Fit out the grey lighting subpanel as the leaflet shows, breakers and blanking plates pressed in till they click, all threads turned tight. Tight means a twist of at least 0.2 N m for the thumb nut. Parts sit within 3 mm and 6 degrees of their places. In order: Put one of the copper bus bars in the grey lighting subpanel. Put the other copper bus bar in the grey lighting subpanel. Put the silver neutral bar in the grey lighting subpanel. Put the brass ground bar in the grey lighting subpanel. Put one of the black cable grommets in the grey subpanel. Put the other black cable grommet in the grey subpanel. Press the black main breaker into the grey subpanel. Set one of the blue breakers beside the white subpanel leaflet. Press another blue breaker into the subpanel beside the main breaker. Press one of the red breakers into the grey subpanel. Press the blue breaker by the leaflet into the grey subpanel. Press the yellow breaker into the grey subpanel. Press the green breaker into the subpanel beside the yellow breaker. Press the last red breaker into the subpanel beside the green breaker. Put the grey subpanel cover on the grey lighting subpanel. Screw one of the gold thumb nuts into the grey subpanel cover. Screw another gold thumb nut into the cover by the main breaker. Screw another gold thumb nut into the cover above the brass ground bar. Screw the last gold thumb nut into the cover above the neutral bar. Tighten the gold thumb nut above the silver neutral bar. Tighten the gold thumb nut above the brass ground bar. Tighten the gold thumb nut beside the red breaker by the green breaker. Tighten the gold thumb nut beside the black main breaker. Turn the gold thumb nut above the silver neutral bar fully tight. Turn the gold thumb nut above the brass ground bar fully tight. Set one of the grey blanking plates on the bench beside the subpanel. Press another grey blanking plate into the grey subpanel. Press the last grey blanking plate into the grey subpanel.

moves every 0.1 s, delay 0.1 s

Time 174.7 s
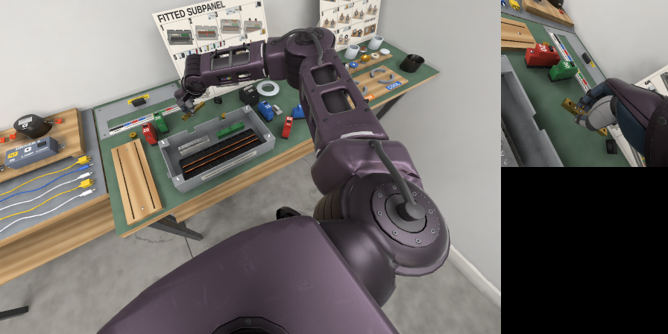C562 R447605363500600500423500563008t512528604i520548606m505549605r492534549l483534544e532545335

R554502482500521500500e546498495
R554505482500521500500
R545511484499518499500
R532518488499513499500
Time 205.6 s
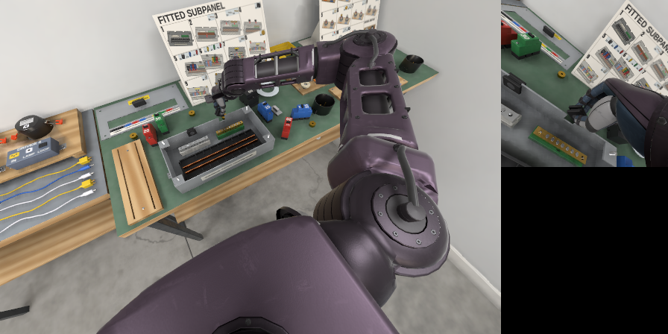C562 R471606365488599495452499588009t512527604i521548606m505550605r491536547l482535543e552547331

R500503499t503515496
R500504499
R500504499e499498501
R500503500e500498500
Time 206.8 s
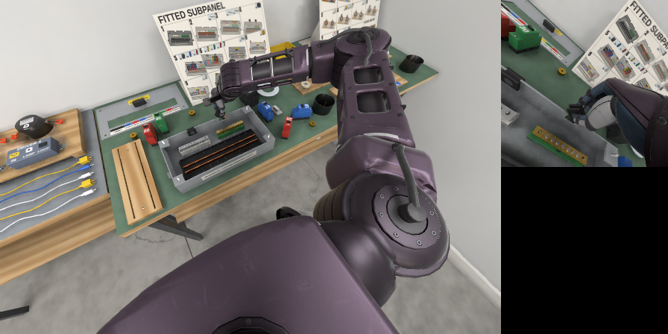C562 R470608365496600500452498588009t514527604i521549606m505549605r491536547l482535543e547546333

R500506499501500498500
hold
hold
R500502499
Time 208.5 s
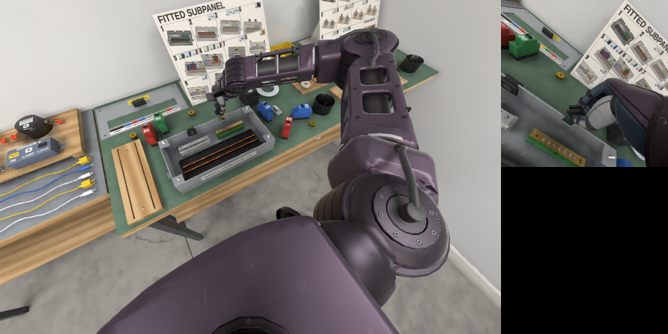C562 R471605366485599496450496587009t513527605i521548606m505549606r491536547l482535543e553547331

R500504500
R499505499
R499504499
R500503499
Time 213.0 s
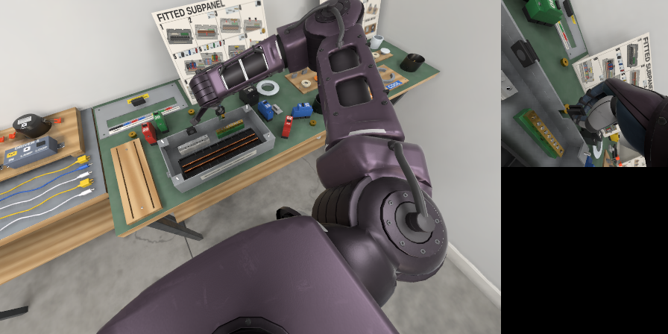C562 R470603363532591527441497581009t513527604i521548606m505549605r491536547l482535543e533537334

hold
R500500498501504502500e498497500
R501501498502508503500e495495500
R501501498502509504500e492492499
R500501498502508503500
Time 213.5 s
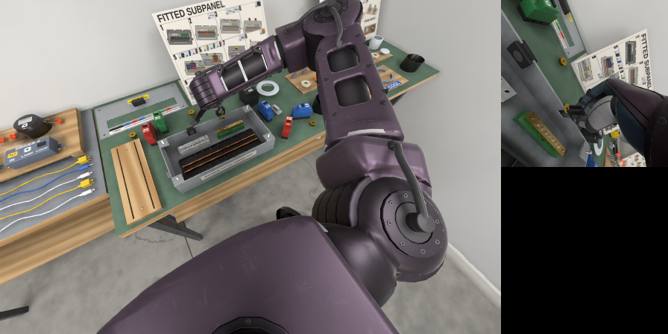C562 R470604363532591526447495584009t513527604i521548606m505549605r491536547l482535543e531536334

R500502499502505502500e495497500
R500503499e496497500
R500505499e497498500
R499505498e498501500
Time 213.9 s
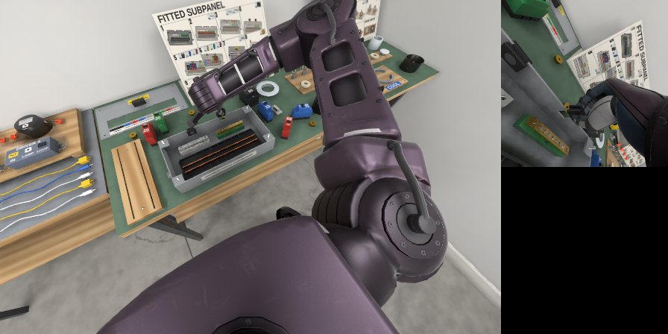C562 R470606363531592526452492587009t513527604i521548606m505549605r491536547l482535543e529535334

R500502499
R501501500
R501501499501500497500
R499502498503500495500
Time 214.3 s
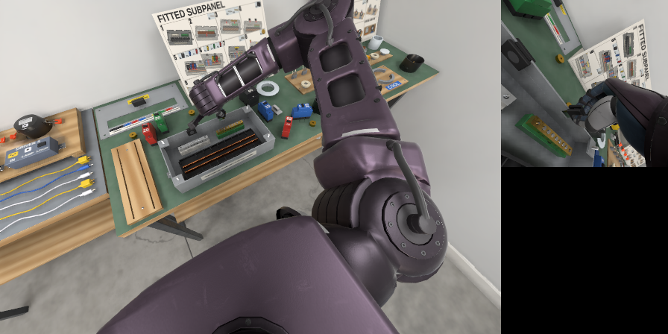C562 R471607363531592526452492587009t513527604i521548606m505549605r491536547l482535543e528536334

R497502497504500493500e485498499
R497503497504500494500e482495498
R498503497503500495500
R498504498503500496500e486496498
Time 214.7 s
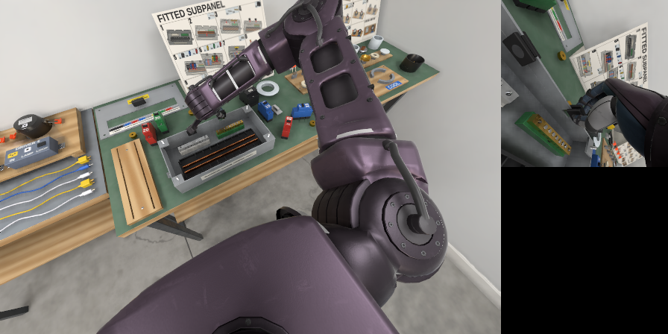C562 R470608363538587530451492587009t513527604i521548606m505549605r491536547l482535543e522534334

hold
R499501498501500498500
hold
hold
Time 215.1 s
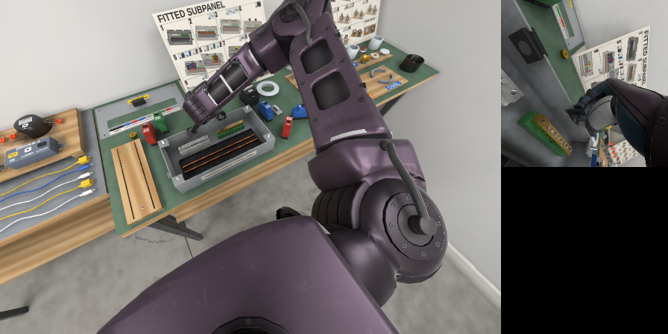C562 R470609363542585532451492587009t513527604i521548606m505549605r491536547l482535543e519534333

R500503499
R500507499
R499509499
R499507498
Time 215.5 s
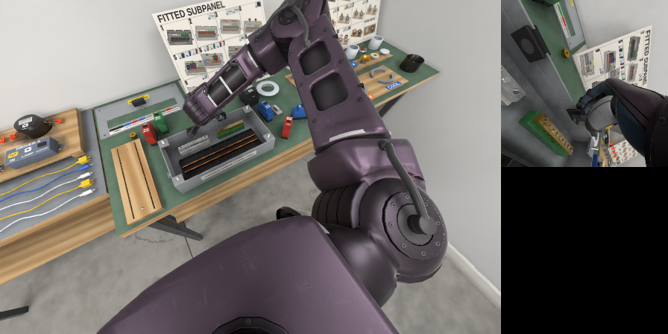C562 R470611363542585532451492587009t513527604i521548606m505549605r491536547l482535543e519536334

hold
hold
hold
R500500499t501507498i498494498m500497498
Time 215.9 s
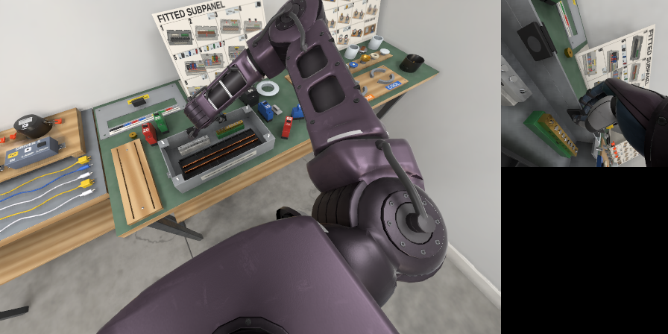C562 R470612363542585532451492587011t513526604i521548606m505549605r491536547l482535543e518536334

Rt500499500i500499500m500499500
Rt500498500i500502500m500502500
Rt500496500i500504500m500504500
Rt500490500i500513499m500512500r500500501l500500501
Rt500478500i500525499m500523500r500500503l500499503
Rt500482500i499523499m500521500r500499503
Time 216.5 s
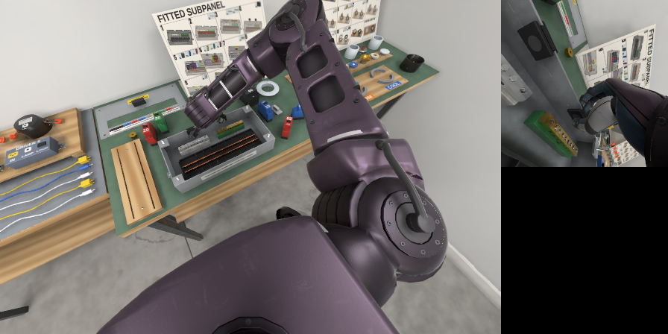C562 R470613363542585532451492587032t513516604i521560605m506561606r491536548l482535544e518537334

Ri499515500r500498506l501498504
Rt500496500i499505500l500500503
Rr500500503
Rr500500502l500500501
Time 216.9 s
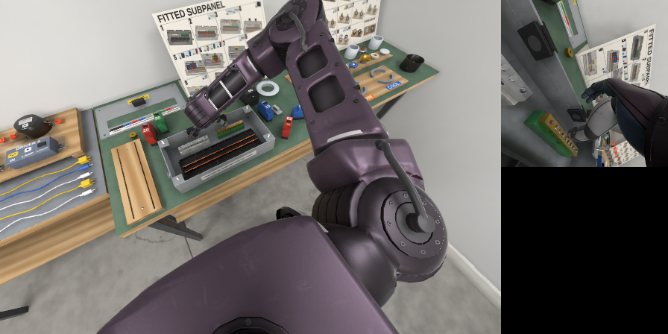C562 R470613363542585532451492587059t513504604i520575605m506574605r491535554l481534548e518536334

Rl501499502
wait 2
R500493499r500499501
R501482500499499501500
R509477511496498504500
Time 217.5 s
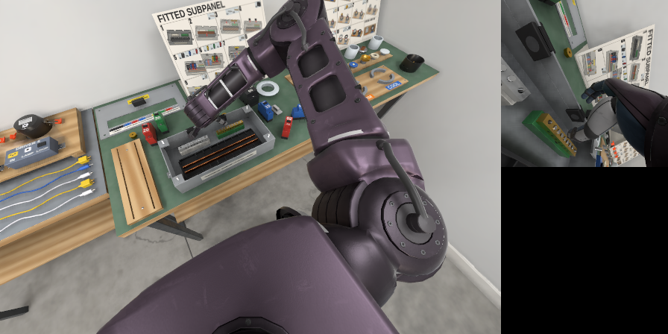C562 R470610363541585532451492587059t513504604i520575605m506575605r492534556l482533550e520535333

R522481529492496510500
R533488545488495514500e568505499
R538493553486494517500e568518496
R540496555485494517500
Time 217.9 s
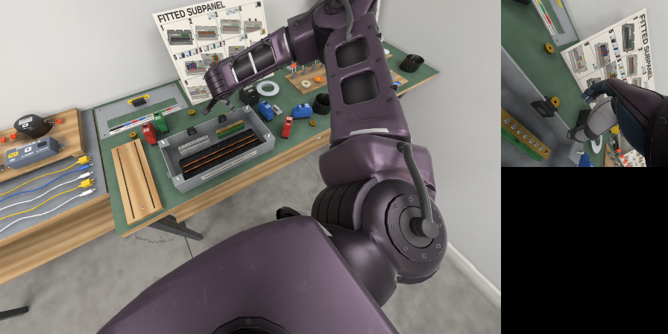C562 R480605378524595520446496584059t513504604i520575605m505575605r492533556l482533550e542535333

R540497555484494517500
R534496549487495515500
R527496541491496512500
R518497526494497508500
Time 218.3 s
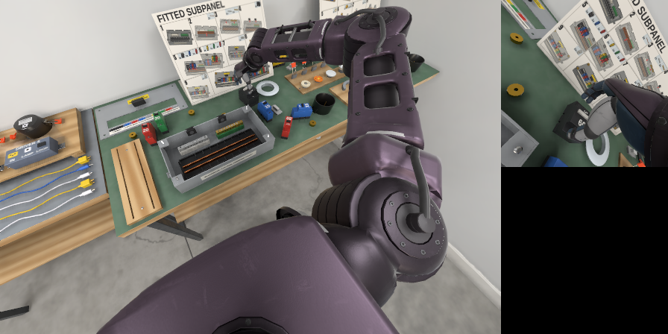C562 R494604397504600502441500581059t513504604i520575605m505575605r492533556l482533550e551541331

R508498511
hold
hold
hold
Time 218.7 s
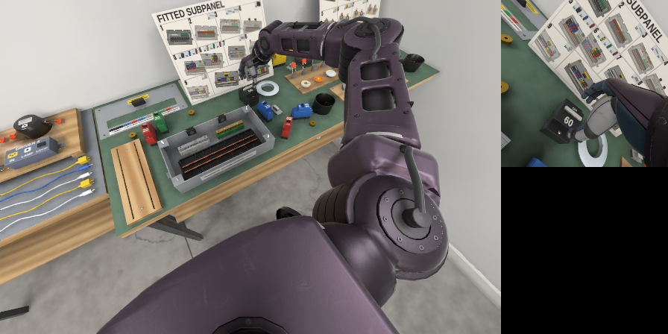C562 R496603400500600500440500580059t513504604i520575605m505575605r492533556l482533550e551543332

R500500499
hold
hold
hold
R500511498
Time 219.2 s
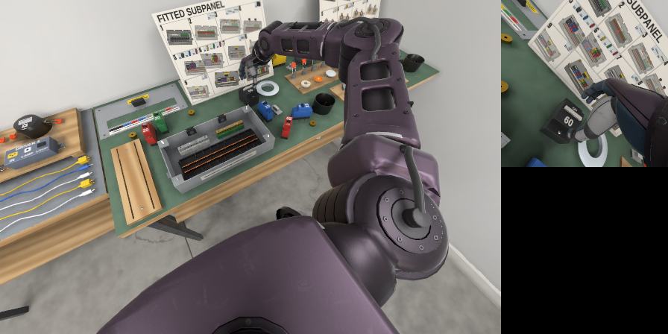C562 R496604400500600500440500580059t513504604i520575605m505575605r492533556l482533550e551543332

R500522498
R500525498
R499518499
R499510499
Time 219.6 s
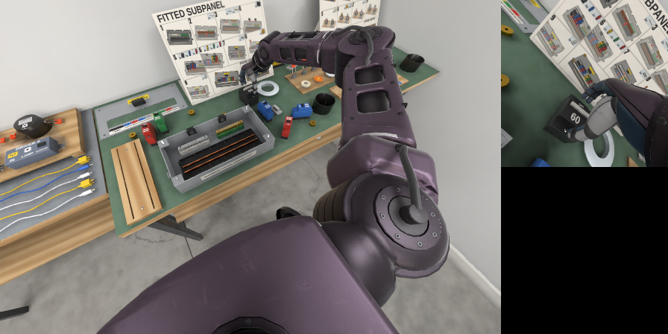C562 R496611400501600500440500580059t513504604i520575605m505575605r492533556l482533550e549547332

hold
hold
Rt500506500i500494500m500494500
Rt500512500i500488500m500488500
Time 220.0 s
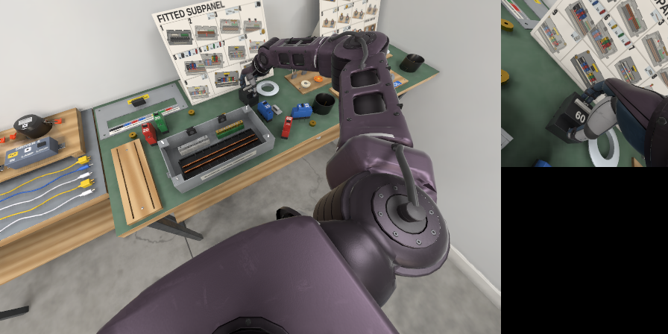C562 R496613400500600500440500580057t513505605i520574605m505574605r492533556l482533550e549548332

Rt500512500i500488500
Rt500501500i500499500m500498500
Rt500505500i499499500m500499500r500500499l500500499
Rt501512498i499495499m500496499r500500497l500500498
Rt501518497i499492499m500493498l501500498
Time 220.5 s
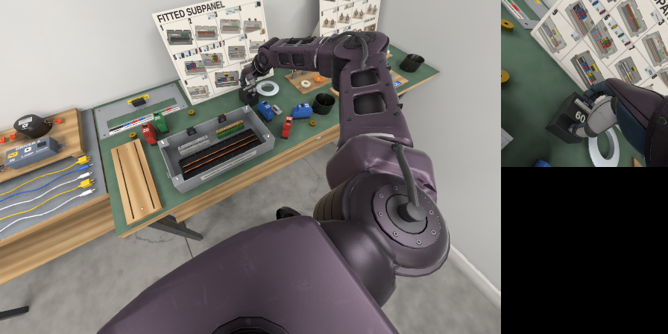C562 R496613400500600500440500580041t513513605i520566605m505567605r492533555l482533549e549548332

Rt501516497m500492498l501500498
R499498499t501518497i499489499m499490498r500500498l501501498
R499488499r500500498
R499475499r500500498l500500498
R500457499t501519496m500491498r500500498l500500498e507479497
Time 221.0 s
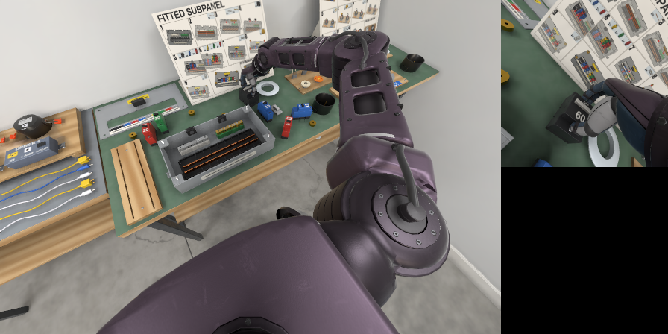C562 R496611400501600500440501580039t513513605i520565606m505565605r492533552l483533546e550546332

R499446496e507472496
R493444486500501501500r500500498l500500498
R486451474
R478472460500502500500
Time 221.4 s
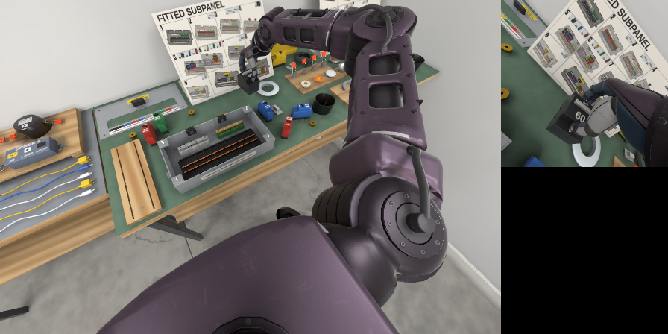C562 R494591397500600500440500580039t512514605i519565606m505565605r492533550l482533544e554535329

R472492449500502499500r500501499l500501499
R468506443500502500500
R467508443500502500500
R468509442499503500500e491494502
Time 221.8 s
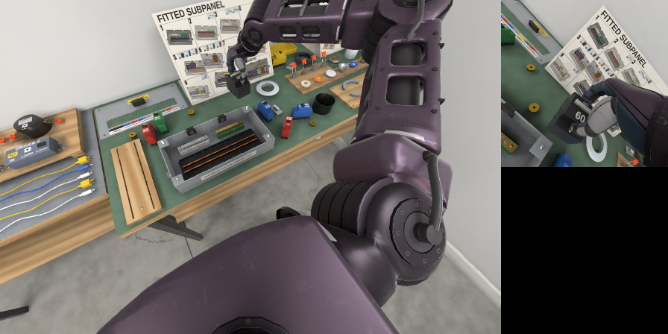C562 R483588378500600501442499582039t512514605i519565606m505565605r492534548l482534543e555531328

R468509442499503500500r500501499l500501499e484493504
R468509443499503500500e478495506
R468509443e472498507
R469509443500502500500e466499507
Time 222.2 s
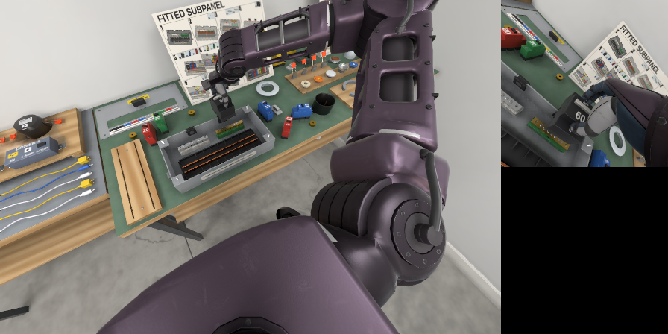C562 R471593356500600500446500584039t512514605i520565606m505565605r492535547l482535542e547529331

R469509443500503500500r499501499e458498506
R468509443499503501500e453500505
R468509444499502501500e444490499
R470509445499502500500e437479491
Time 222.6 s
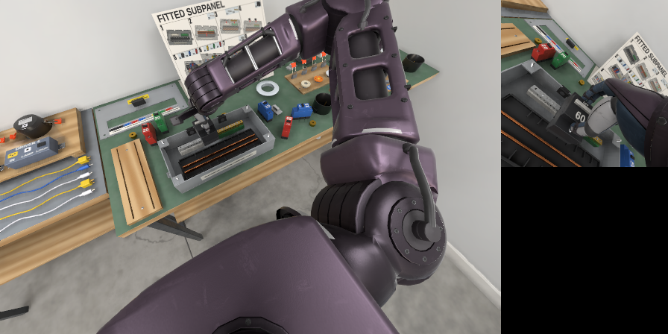C562 R458597333500600500449500586039t512514605i520565606m505565605r491536547l482535542e528528333

R474509452500502500500e437475484
R483512468500502500500e456489488
R493513486e478502495
R499510497
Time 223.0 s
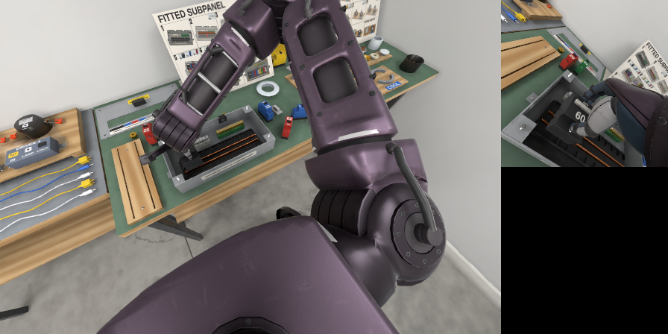C562 R449602318500600501451499587039t512514605i520565606m505565605r491536547l482535542e510523329

hold
hold
hold
hold
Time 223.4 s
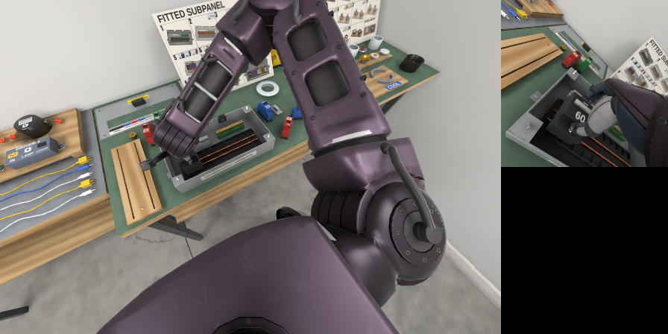C562 R449603317500600500451500587039t512514605i520565606m505565605r491536547l482535542e509524329

hold
hold
R498502497
R496505495499500501500
R497507496
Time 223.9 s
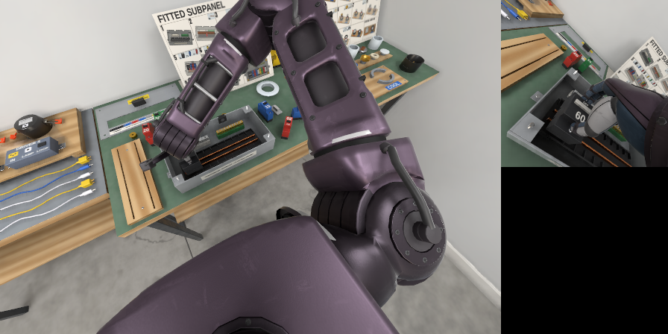C562 R448604317499600500451500587039t512514605i520565606m505565605r491536547l482535542e508525329

R498507498
R500506499
R500505499
R500503498
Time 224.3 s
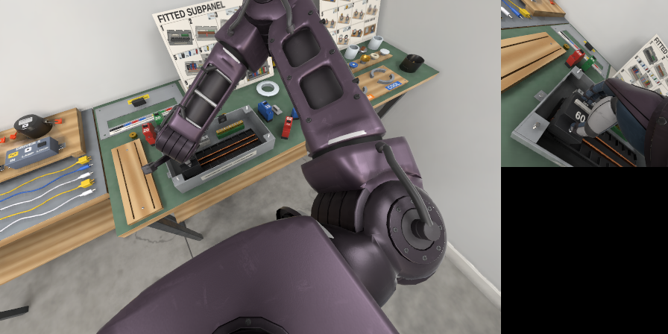C562 R448607317499600499451500587039t512514605i520565606m505565605r491536547l482535542e507527329

hold
hold
hold
R500502499t502527492i499486497m500487496l500500501
R500505499t503532490i499483496m499484495
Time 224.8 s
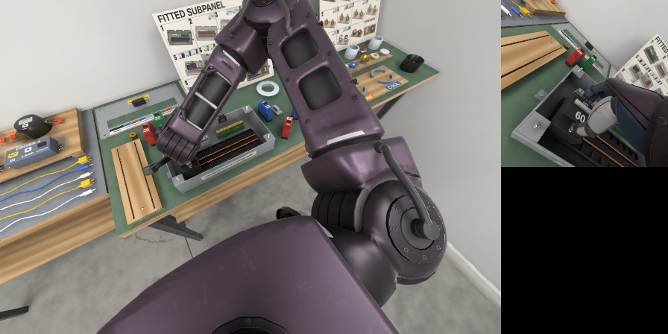C562 R448608317499600499451500587039t512514605i520565606m505565605r491536547l482535542e507528329

R500506499t503534489i499481496m499483495
R500507498
R500510499
R500512499
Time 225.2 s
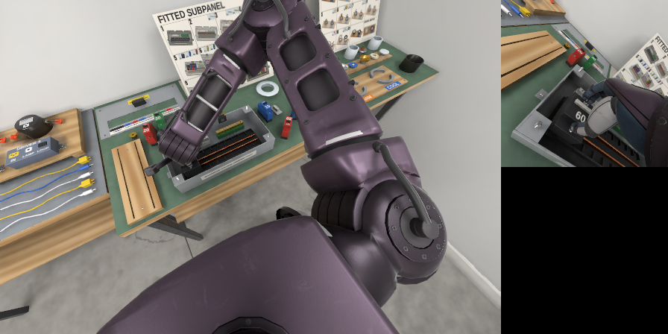C562 R447609317498600500451499587038t512514605i520565606m505565605r491536547l481535543e506529330

hold
R500510499t504532490i498483496m500484495
R500506499
R500501499t503531490
R500498499e499495498
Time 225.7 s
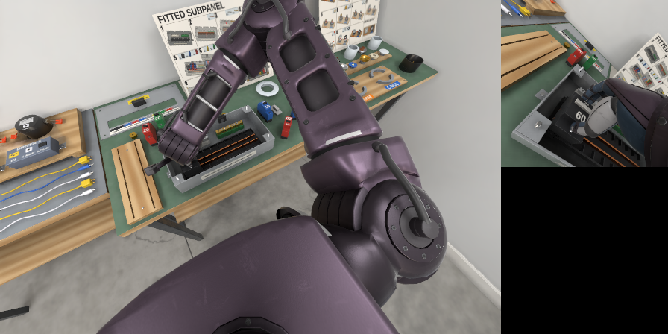C562 R447609317498600499451500587038t512514604i519565605m505565605r491536547l481535543e507529330

R500495498
R500495498t503530491i499484497m500485496
hold
Rt503529492
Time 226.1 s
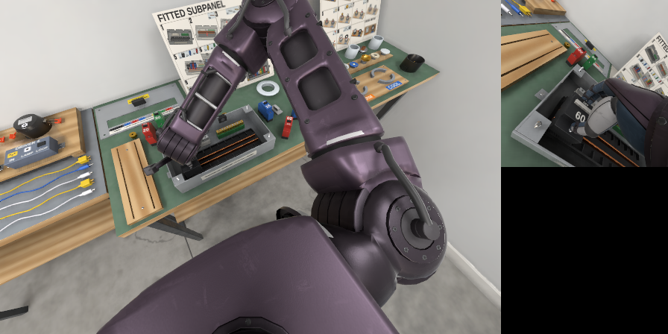C562 R448608316499600499451501587038t512514605i519565606m505565605r491536547l481535543e507528329

Rt503528492i499485497m499486496
Rt502526493
Rt501514498i500493499m500493499
R500497498t500501500i499500500m501500500
Rt500498500i500502500m501502500
Rt500496500i500504500m500504500
Rt500489499i500510499m500510499r500500501l500500501
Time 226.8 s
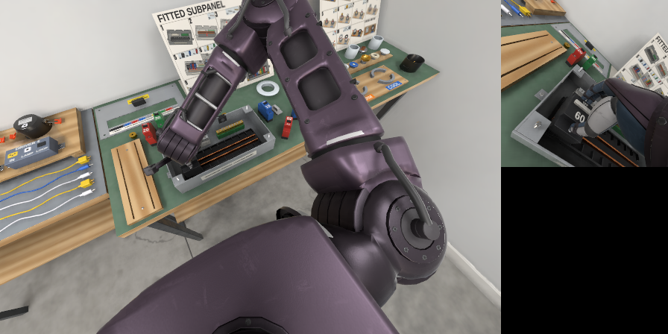C562 R448608316499600499451500587043t512512605i519567606m506567606r491536547l481535543e507527329

Ri500511499m500511499r500498505l501498504
Rt500493500i500506500m500506500r500499504l500499503
Rt501499500i500501500m499500500r501498504l501498505
Ri500498500m500498500r500500504
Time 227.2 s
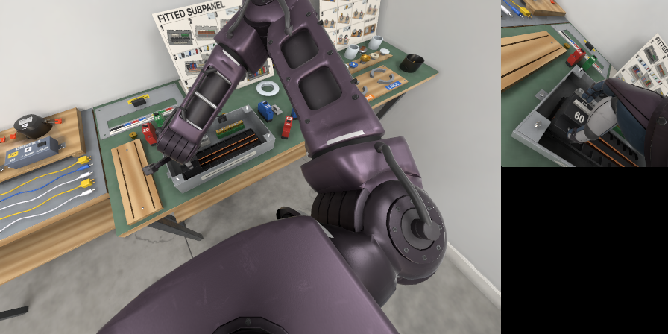C562 R448608317499600499451500587062t512502604i520577605m506577605r491534551l481534546e507527329

Ri500498500m500498500l501499503
R500494500t500501500
R501483500r500500502
R510478509
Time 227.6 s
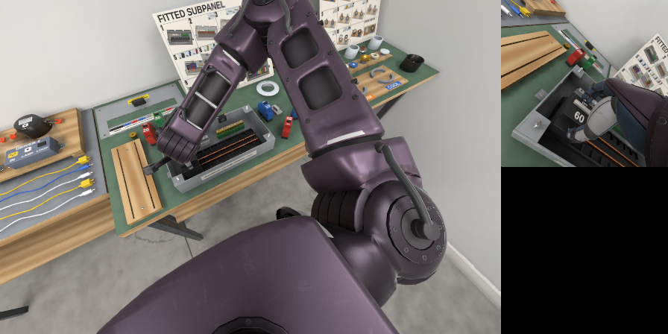C562 R448606317499600499451500587059t513504604i520575605m505575605r491534554l482533549e508525329

R525482523e539485504
R538491535500499500500e553491505
R544496541e563502505
R545499543e573521505
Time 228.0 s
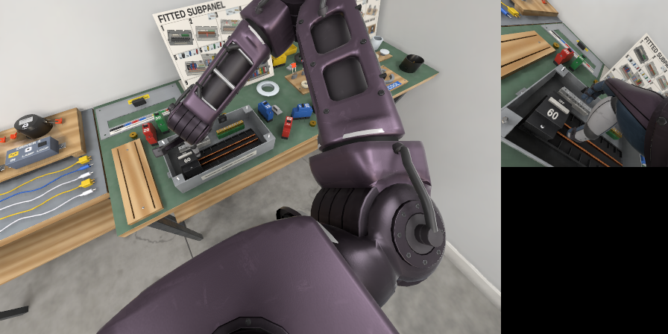C562 R459601327499600499450500587058t513504604i520575605m505575605r491534555l482533550e528522331

R546499544501500499500e574529500
R546500544e570528493
R545499543e562525487
R546499543e555521483
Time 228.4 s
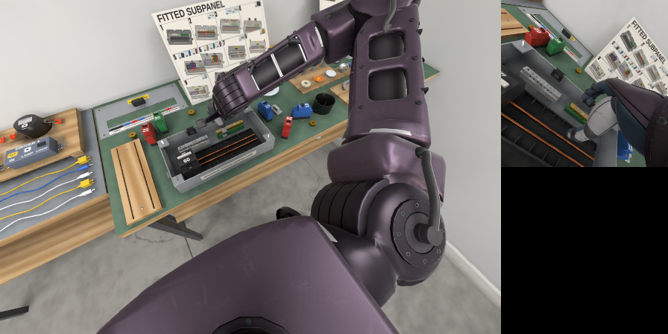C562 R477600345499600500450500587058t513504604i520575605m505575605r491534555l482533550e556533329

R546499543500499499500e547513481
R546499544e539513481
R545499544
R544500542
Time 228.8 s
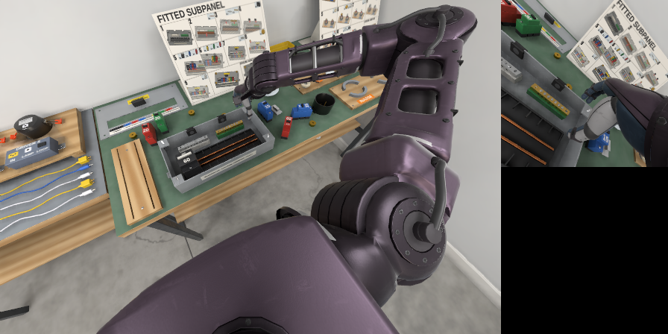C562 R496600363500600499449501586058t513504604i520575605m505575605r491534555l482533550e572539321

R542500540501499500500
R532503531
R517510516
R505511505501500499500
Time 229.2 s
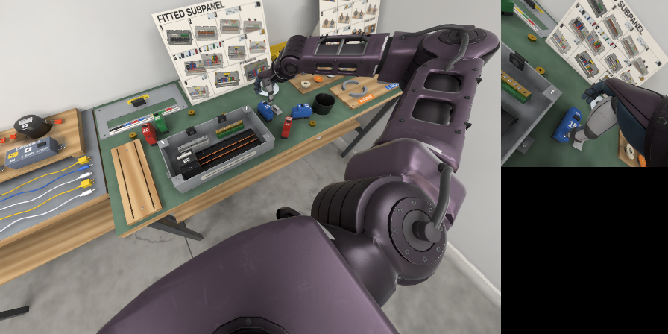C562 R511601377499600499449500586058t513504604i520575605m505575605r491534555l482533550e576541318

R500507500
hold
hold
hold
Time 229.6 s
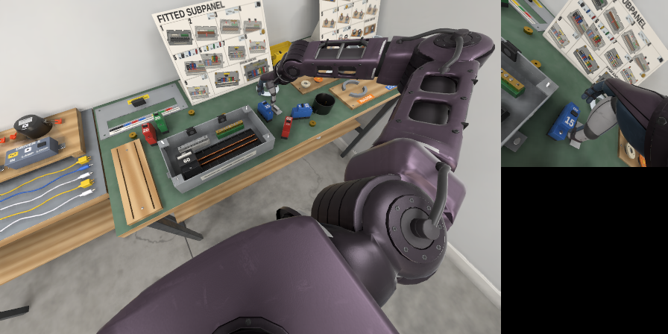C562 R512604378500600500449500586058t513504604i520575605m505575605r491534555l482533550e576542318

hold
R499510499
R499521499
R500524500
R500519500
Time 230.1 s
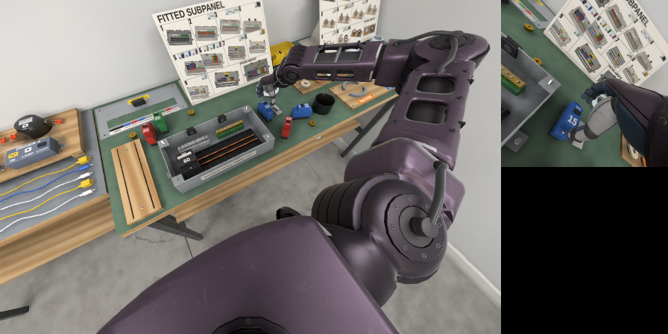C562 R512609378500600500449500586058t513504604i520575605m505575605r491534555l482533550e575543320

R500511499
hold
hold
Rt500506500i500494500m500494500
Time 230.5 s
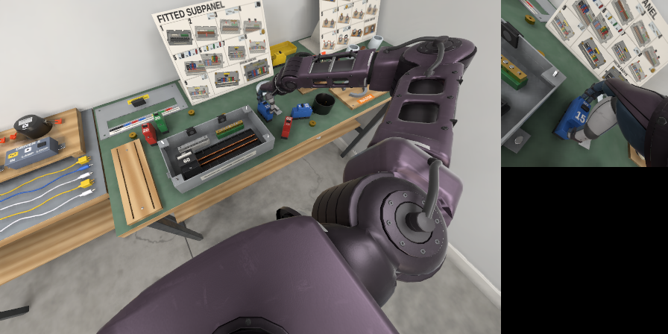C562 R512613378500600500449500586058t513504604i520575605m505575605r491534555l482533550e574544320

Rt500513500i500488500m500488500
Ri500488500
Rt500502500i500499500m500499500
Rt500505499i500499499m500499499r500500499
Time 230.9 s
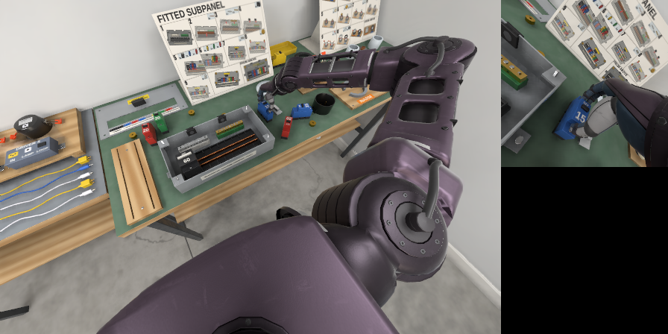C562 R512613378500600500449500586043t513512604i520567605m505567605r492534555l482533550e574544320

Rt501511499i500496500m500497499r500500497l500500498
Rt501513498i500494499m500495498l501500498
Rm500495499
R499498500t500513498i499492499m500493499r500500498l501501498
R499489499r500500498
R499476499r500500498l500500498
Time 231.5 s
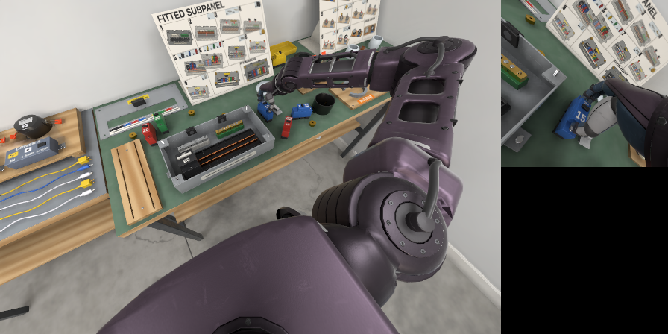C562 R512613378500600500449500586040t513514604i520566605m506566605r492534552l483533547e575544320

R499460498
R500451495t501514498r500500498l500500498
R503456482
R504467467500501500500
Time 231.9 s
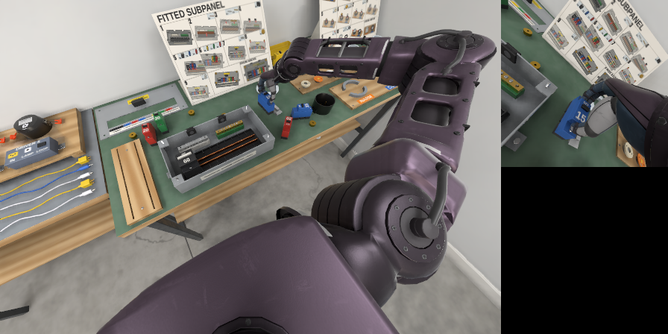C562 R512597377500600500449500586040t512514604i520566605m506566605r492534550l482533545e579541316

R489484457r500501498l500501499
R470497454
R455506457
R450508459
